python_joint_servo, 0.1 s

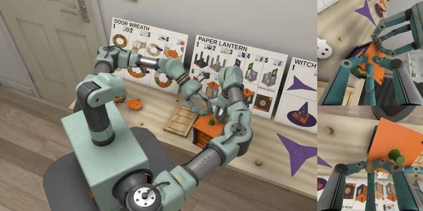R joints 85 -9 -87 56 -132 110 107, 546 106 138, 0 0 -100, -20 98 0, 18, tips 0 -17 145, 16 7 145, -12 10 145. L joints 59 62 -75 102 -69 45 -73, 507 186 142, 25 -82 -52, 15 -50 85, 13, tips 0 15 147, 12 -7 147, -13 -7 147. Torso joints 387. Base. Camera -61 -661 1312, 25 62 -74, 89 -46 -8
right.servo_j([1.476, -0.148, -1.513, 0.976, -2.310, 1.922, 1.868])
right.gripper.move(0.018)
right.move_thumb(0.000, -0.017, 0.145)
right.move_index(0.016, 0.007, 0.145)
right.move_middle(-0.012, 0.010, 0.145)
left.servo_j([1.038, 1.086, -1.303, 1.779, -1.197, 0.785, -1.280])
left.gripper.move(0.013)
left.move_thumb(0.000, 0.015, 0.147)
left.move_index(0.012, -0.007, 0.147)
left.move_middle(-0.013, -0.007, 0.147)
torso.move(0.387)
base.move(0.000, 0.000, 0.000)

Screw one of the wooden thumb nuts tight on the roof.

right.servo_j([1.466, -0.150, -1.493, 0.976, -2.339, 1.941, 2.049])
right.gripper.move(0.015)
right.move_thumb(0.000, 0.008, 0.129)
right.move_index(-0.016, -0.010, 0.120)
right.move_middle(0.014, -0.013, 0.121)
left.servo_j([1.033, 1.082, -1.308, 1.774, -1.200, 0.784, -1.283])
left.gripper.move(0.023)
left.move_index(0.016, -0.015, 0.150)
left.move_middle(-0.015, -0.015, 0.149)
